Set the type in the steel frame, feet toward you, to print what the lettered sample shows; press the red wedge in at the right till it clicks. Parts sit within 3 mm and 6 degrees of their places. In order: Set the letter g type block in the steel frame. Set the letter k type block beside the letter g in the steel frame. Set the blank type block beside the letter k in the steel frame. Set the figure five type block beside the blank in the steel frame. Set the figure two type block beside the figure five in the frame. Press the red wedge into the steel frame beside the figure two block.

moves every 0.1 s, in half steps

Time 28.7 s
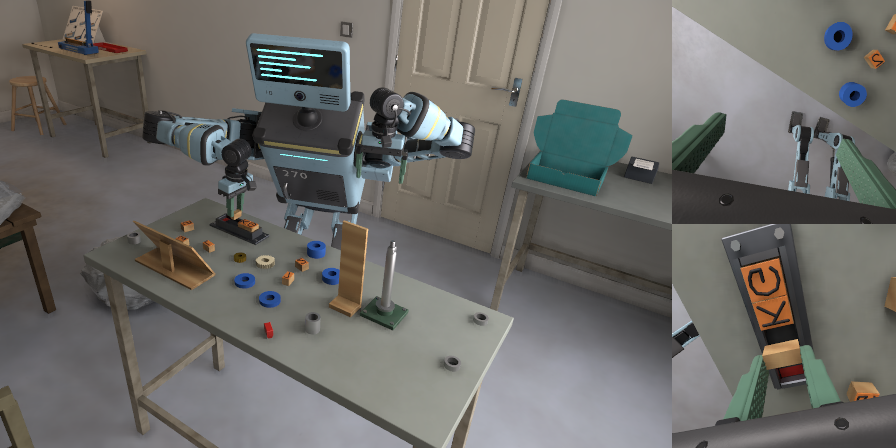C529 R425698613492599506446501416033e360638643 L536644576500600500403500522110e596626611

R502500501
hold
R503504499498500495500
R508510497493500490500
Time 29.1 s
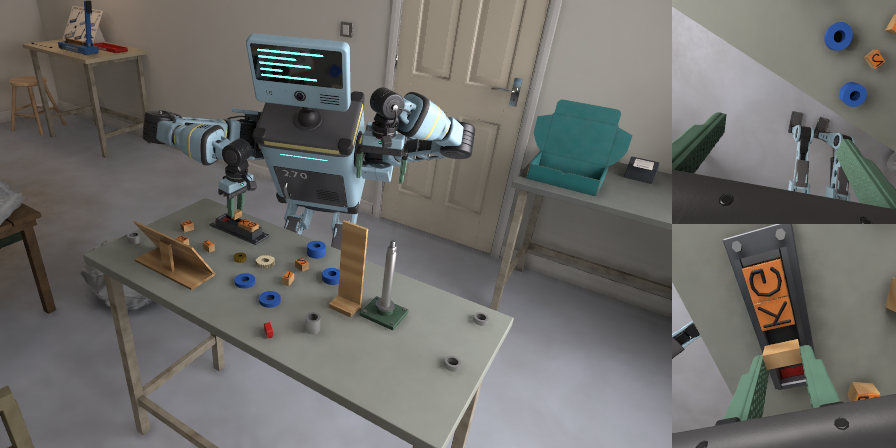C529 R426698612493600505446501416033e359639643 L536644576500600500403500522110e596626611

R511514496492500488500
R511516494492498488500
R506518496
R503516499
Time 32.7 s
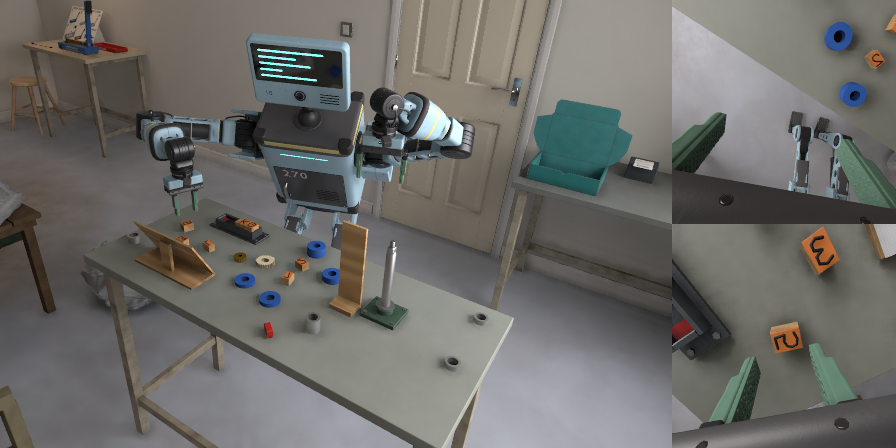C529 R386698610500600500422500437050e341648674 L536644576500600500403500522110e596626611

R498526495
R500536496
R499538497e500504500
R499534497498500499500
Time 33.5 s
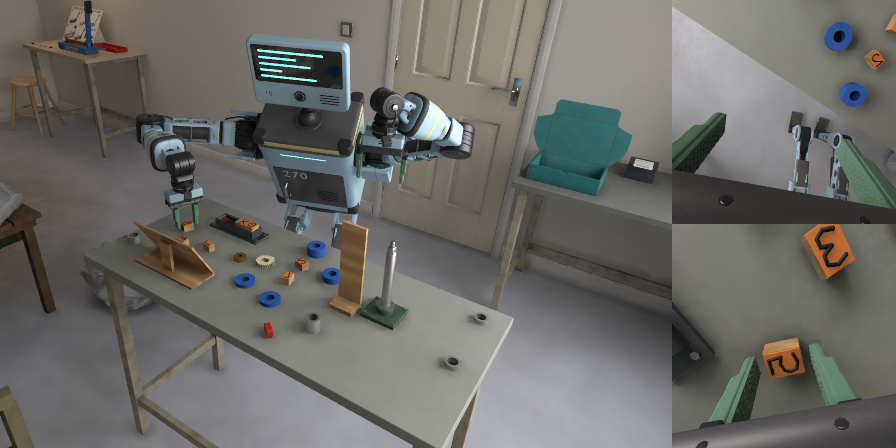C529 R385710609500600500422500437050e341651673 L536644576500600500403500522110e595626611

R500502500
R500502500500500500472
hold
hold
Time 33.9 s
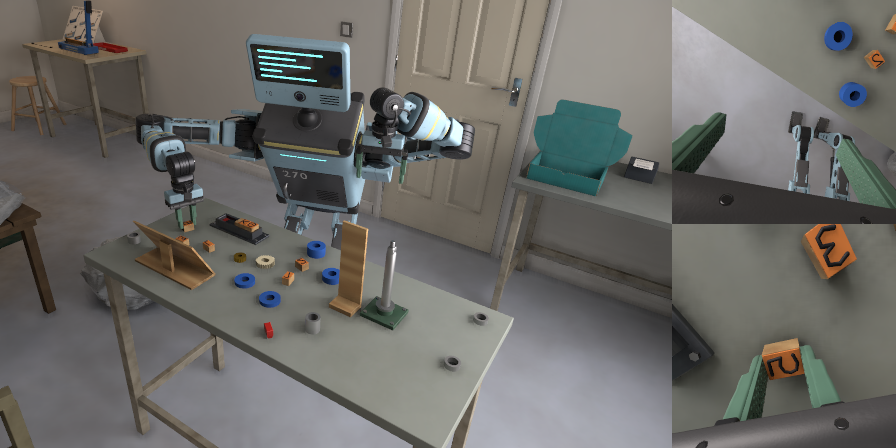C529 R385710609500600500422500437033e341652673 L536644576500600500403500522110e595626611

hold
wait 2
R500484500
R500466500
R500450500 L500500500
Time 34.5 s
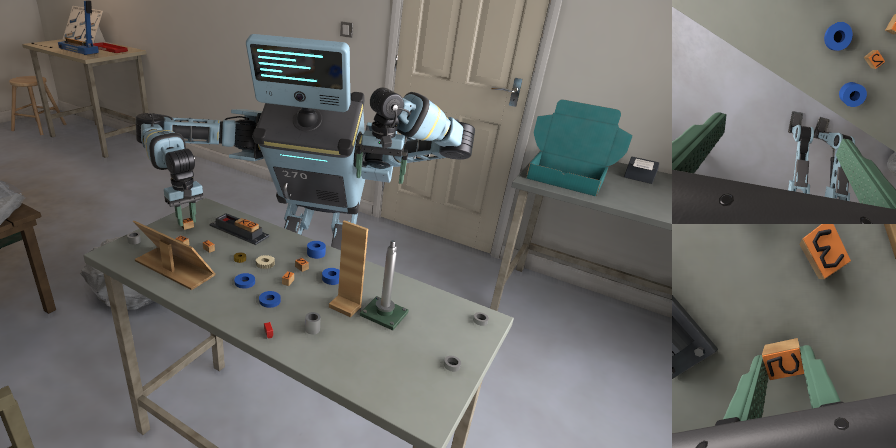C529 R385706609500600500422500437033e341651673 L536644576500600500403500522110e595626611

R500442500
R500438500
R500438500
R500448500
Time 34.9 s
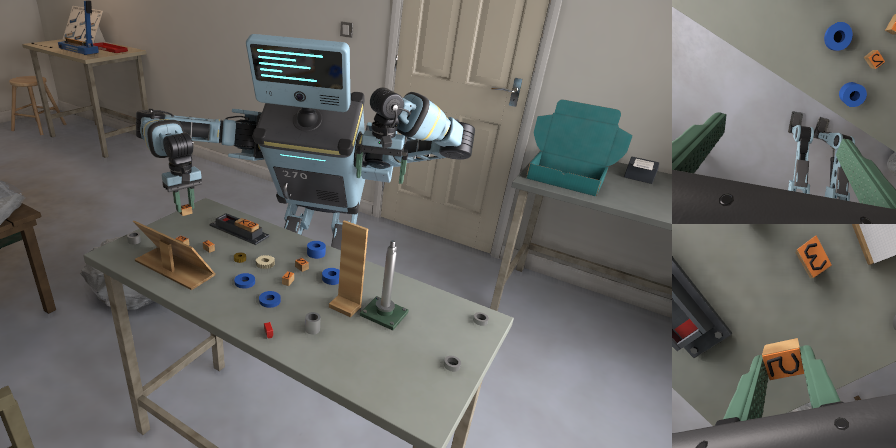C529 R385693609500600500422500437033e342647673 L536644576500600500403500522110e595626611

R498462499
R500480500e502486501
hold
R500500500
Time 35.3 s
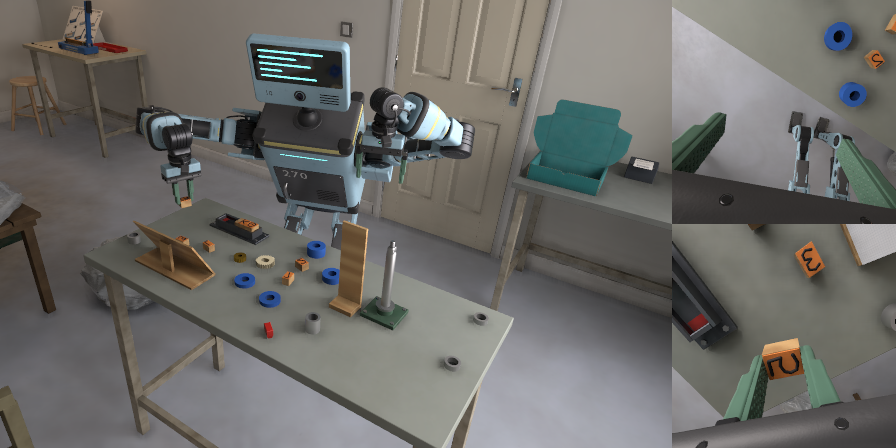C529 R385688609500600500422500437033e342644673 L536644576500600500403500522110e595626611

hold
hold
B501502500
B502505501
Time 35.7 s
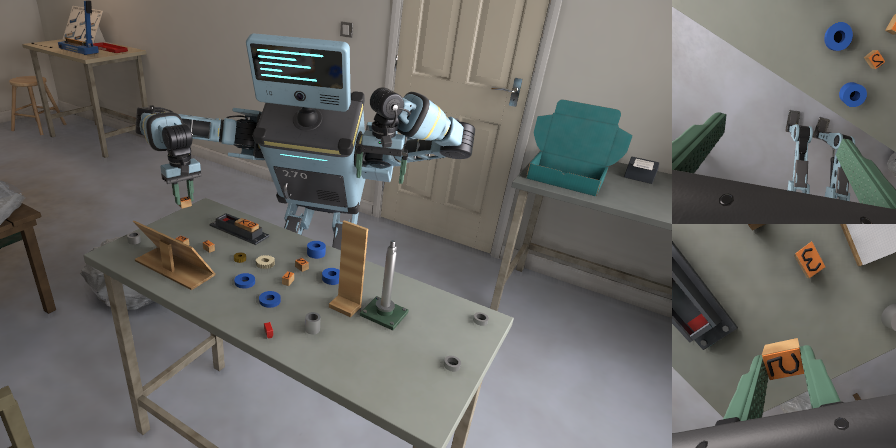C529 R386688609500600500422500437033e342644673 L536644576500600500403500522110e596626610

B503508501
B505512501
B507516502
B508518503
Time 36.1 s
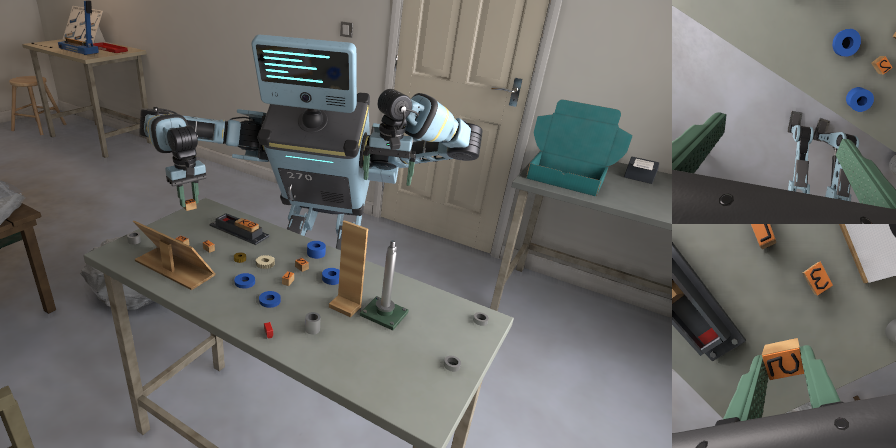C529 R391688605500600500423500437033e347644669 L542644573500600500402500522110e601626608

B509521503
B510524503
B511527503
B512529503
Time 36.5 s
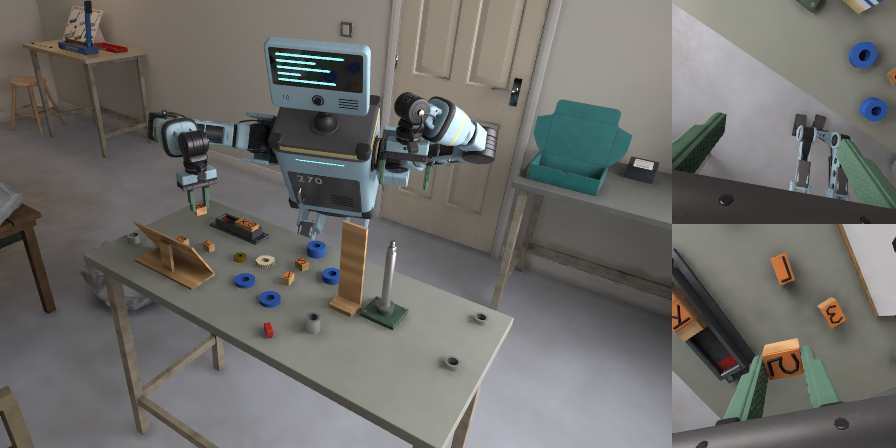C529 R402688597500600500423500436033e357644661 L553644566500600500402500521110e611626602

B514531504
B514533504
B515535504
B515536504
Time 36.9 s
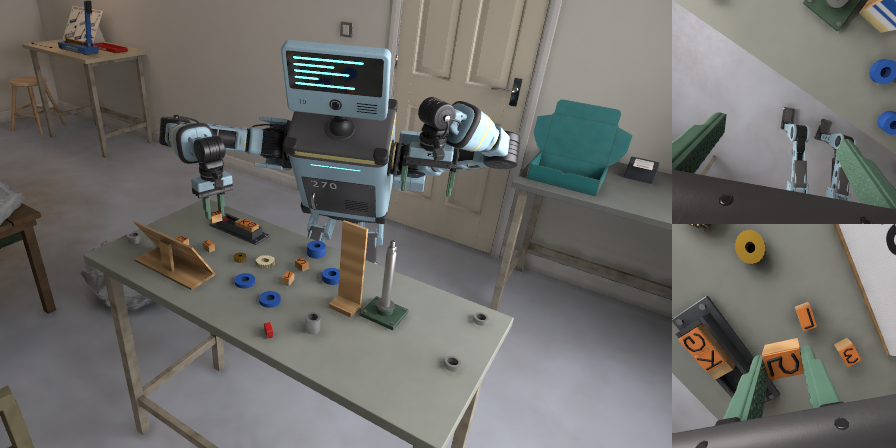C529 R417688586500600500424500435033e370644650 L568644558500600500402500520110e625626595

B516537505
B516538505
B516539505
B516538504
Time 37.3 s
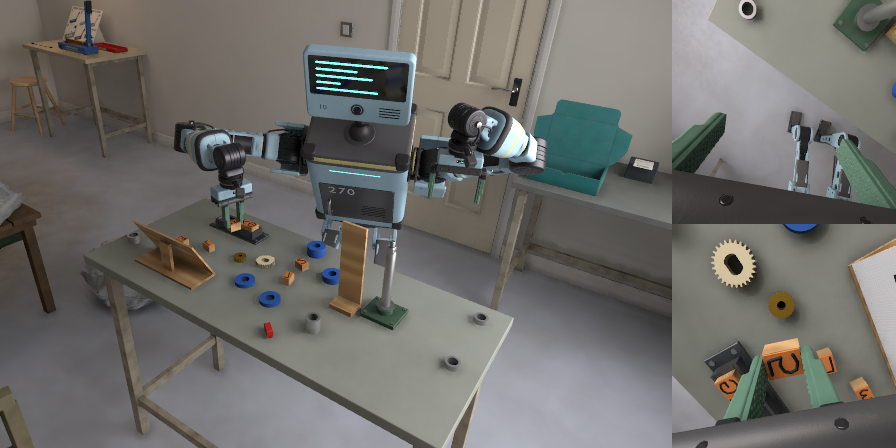C529 R433688575500600500425500434033e386644638 L586644548500600500402500518110e641626586

B516538504
B516537505
B515536505
B515535504
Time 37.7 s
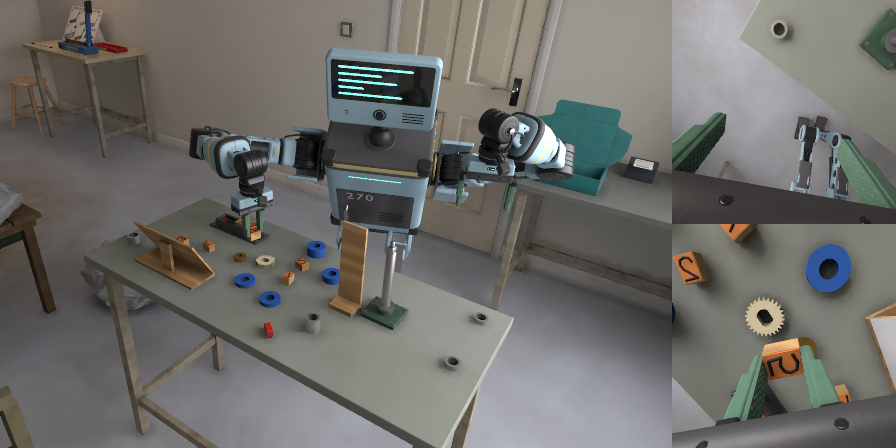C529 R450688564500600500426500433033e401644626 L602644539500600500401500517110e658626578

B514534504
B514532504
B513530504
B512528503
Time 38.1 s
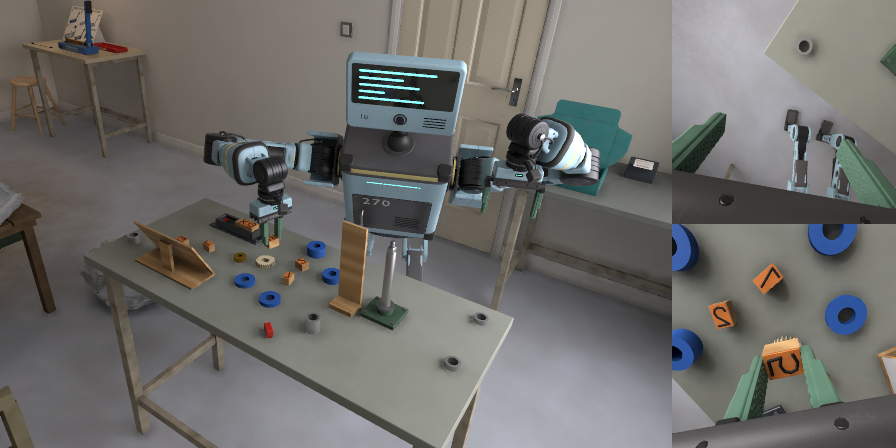C529 R464688554500600500427500432033e415644616 L617644531500600500401500516110e672626571

B510525503
B509522503
B508519503
B507516502
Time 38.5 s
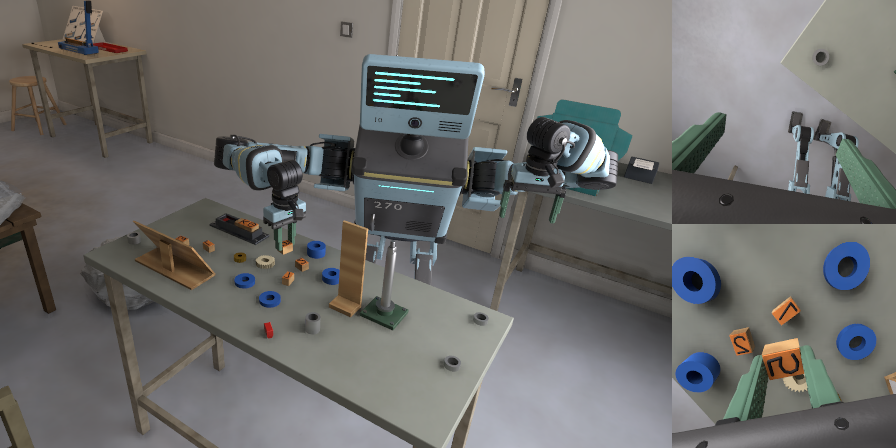C529 R473688548500600500427500431033e425644609 L626644527500600500401500515110e682626566

B506513501
B504510501
B502506501
hold
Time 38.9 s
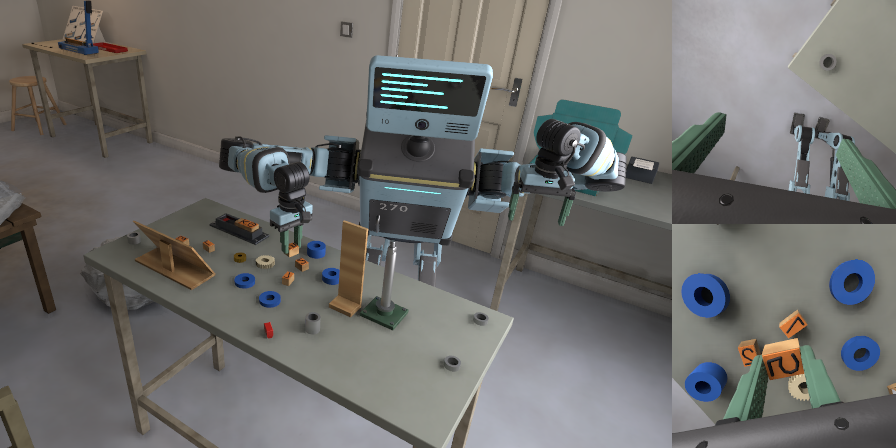C529 R477688546500600500428500431033e429644606 L630644525500600500401500514110e686626564

hold
hold
hold
hold
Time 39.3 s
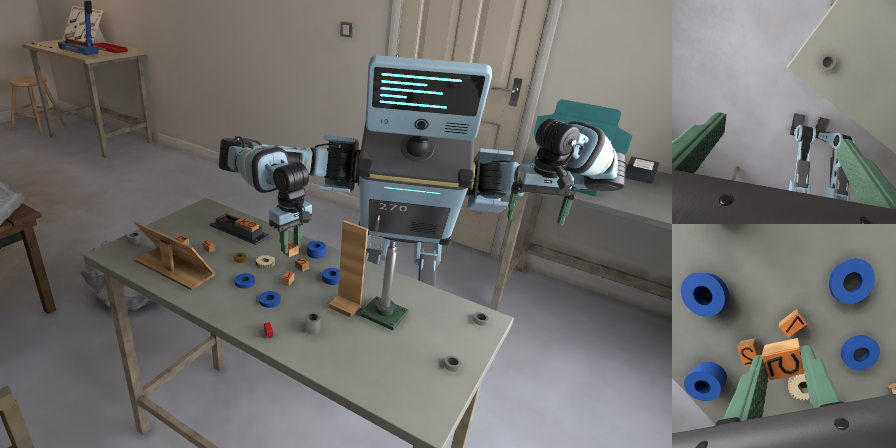C529 R477688546500600500428500431033e429644606 L630644525500600500401500514110e686626564

R491492511500514500500
R481486522500530500500
R469486537500542500500
R460490546502552501500
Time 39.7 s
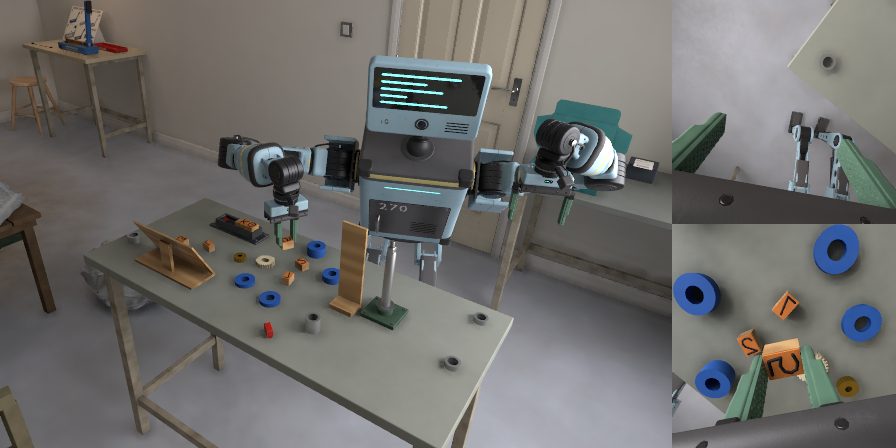C529 R472685552500600500413500451033e427645612 L630644525500600500401500514110e686626564

R454494556502562501500
R449494561500568500500
R446496564500572500500
R446498564502572501500
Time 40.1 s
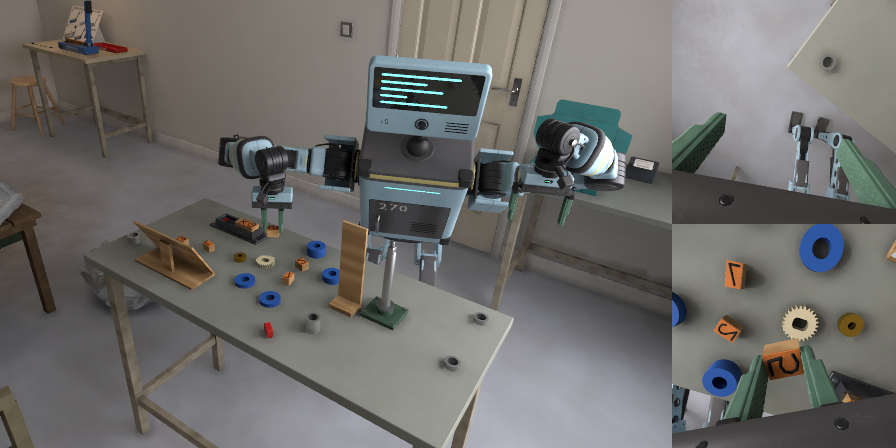C529 R461684566500600500400500503033e423651628 L630644525500600500401500514110e686626564

R447498562502570501500
R447498562502570501500
R446500564502572501500
R446500564502570501500
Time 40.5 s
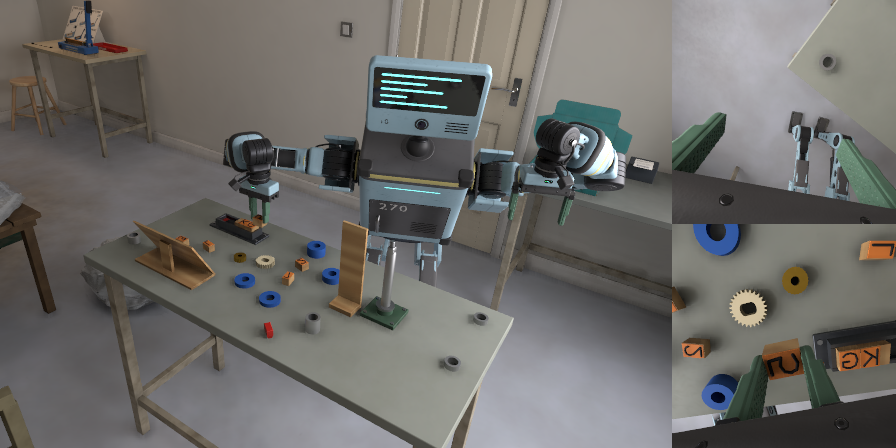C529 R449684580500600500416500555033e423659645 L630644525500600500401500514110e686626564

R447500562500570500500e512518577 Le500500500
R447502562500572500500e517506582
R446502564502572501500e523496582 Le501496503
R446502564502570501500e529484583
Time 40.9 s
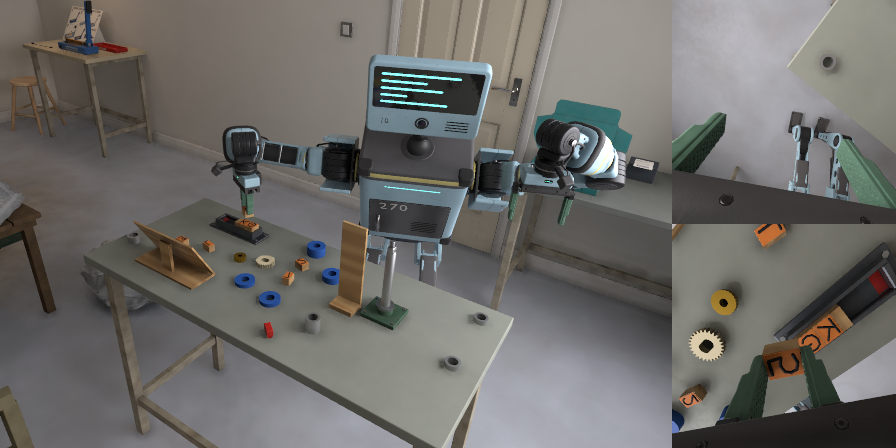C529 R437684595501600500457500590033e428661663 L630644525500600500401500514110e687625564

R446506564502570501500e535472585
R447506562501570503500e541460586
R447510562499572502500e548448580
R447516562500570500500e551440568
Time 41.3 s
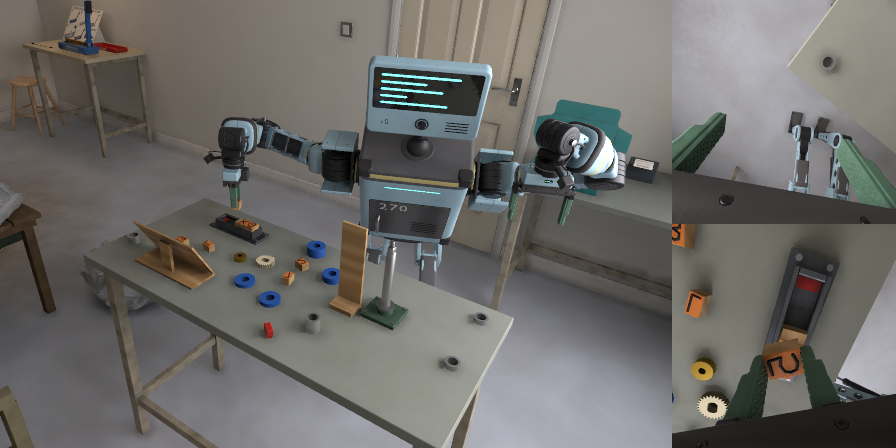C529 R425687609500600500511500599033e437652681 L630644525500600500401500514110e686625564

R453524554500564500500e543456552
R463530545499558502500e531480533
R476532529499546502500e519498521
R486532516502534501500
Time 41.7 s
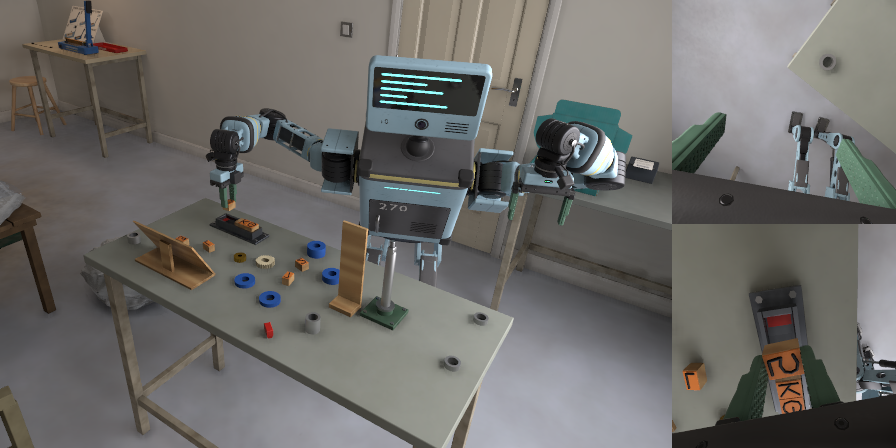C529 R418693617500600500549500587033e445647690 L630644525500600500401500514110e686625564

R495520507502518501500
hold
hold
R508504492
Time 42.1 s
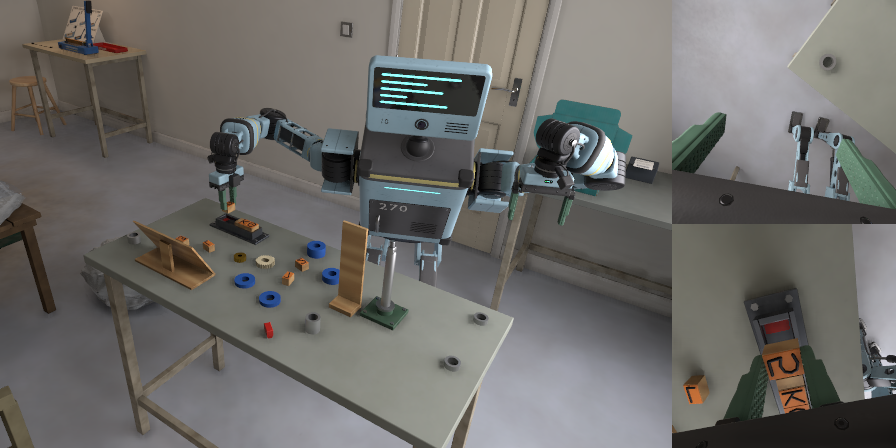C529 R418695618500600500554500584033e445646690 L630644525500600500401500514110e686625564

R517510486498498499500
R521514483
R519518482499500497500
R515522487
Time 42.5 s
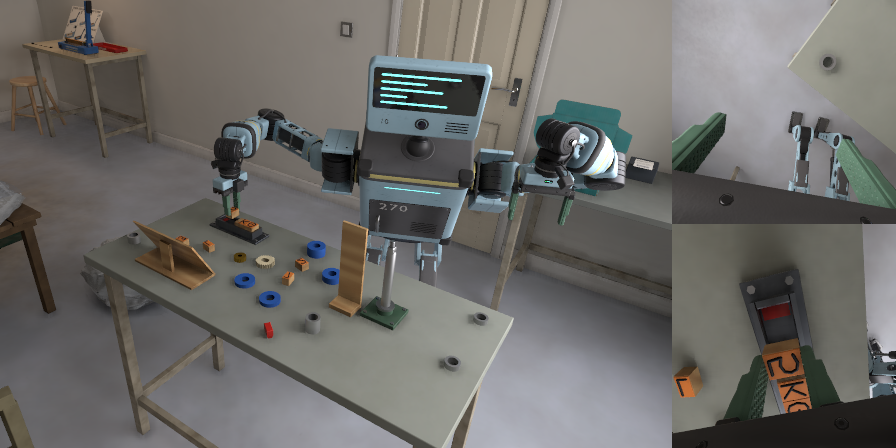C529 R422699614501600500553500585033e444646689 L630644525500600500401500514110e686625564

R510522493
R506518496
R503516497
R503514499
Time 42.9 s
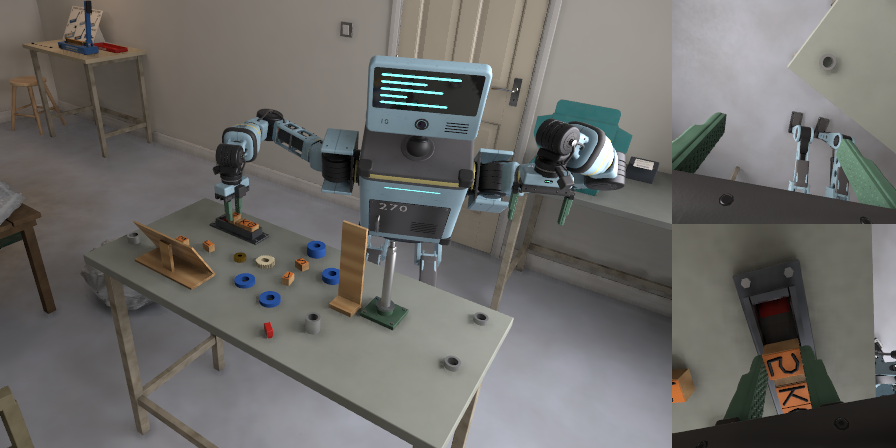C529 R423703613501600499553500585033e443647688 L630644525500600500401500514110e686625564

R503514499
R503510499e499508502
R503506499
R501504498
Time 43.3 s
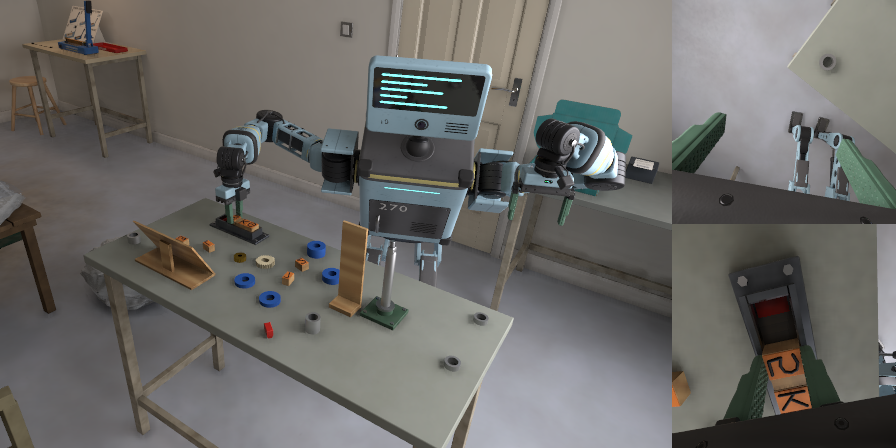C529 R424705613501600499553500585033e443648688 L630644525500600500401500514110e686625564

R500504500
hold
hold
R500502500500500500517
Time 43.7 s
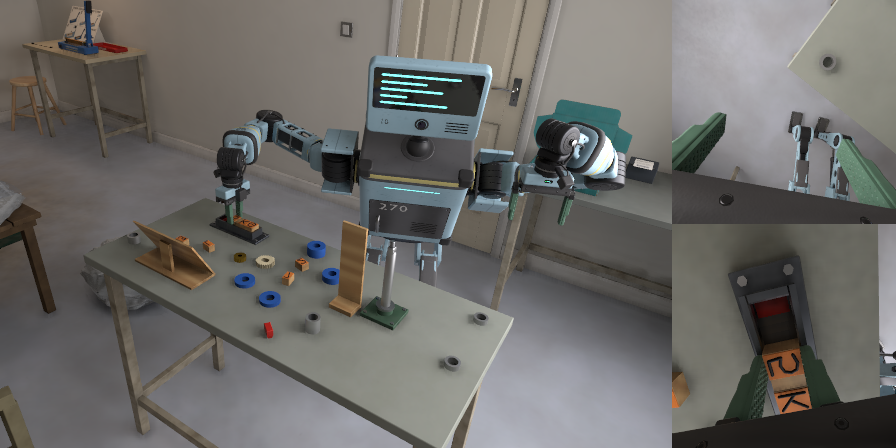C529 R424705613501600499553500585035e443648688 L630644525500600500401500514110e686625564

hold
R500500500
hold
R500496500
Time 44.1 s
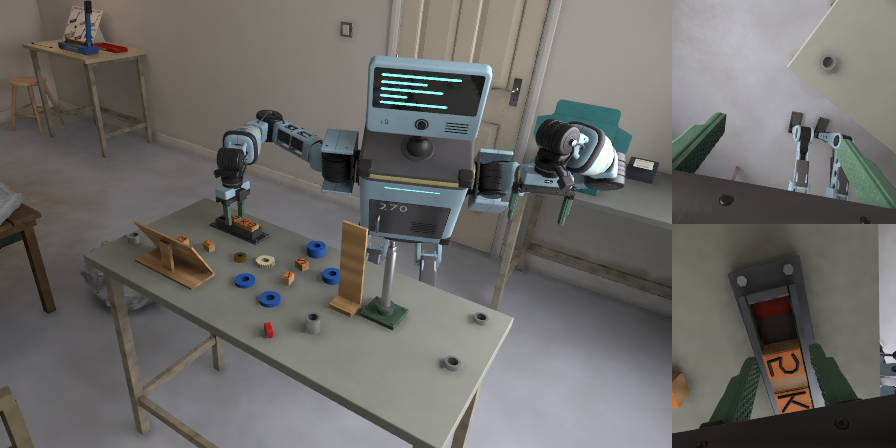C529 R424705613501600499553500585050e443648688 L630644525500600500401500514110e686625564

R500480500
R501460498500498500500
R507444494500488500500
R517438486502478501500e489500486
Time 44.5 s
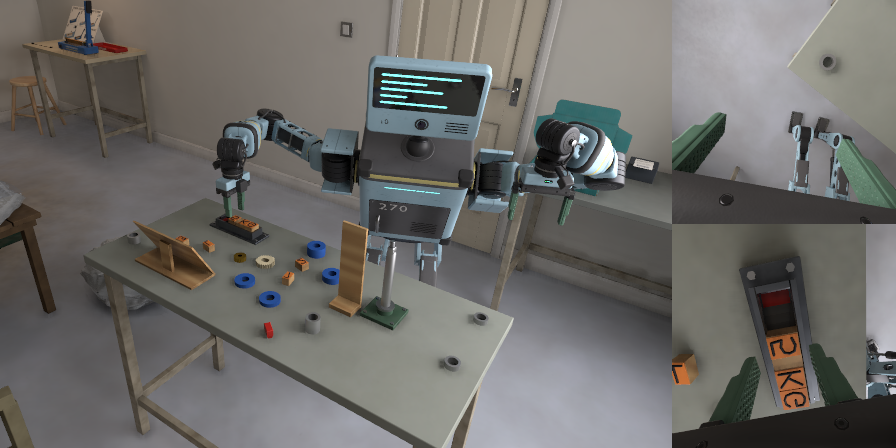C529 R425695612500600500548500588050e443646688 L630644525500600500401500514110e686625564

R535442470502470501500e477506473
R552452455500464500500e468506458
R563466447500462500500e463506449
R566478444500464500500e464498438
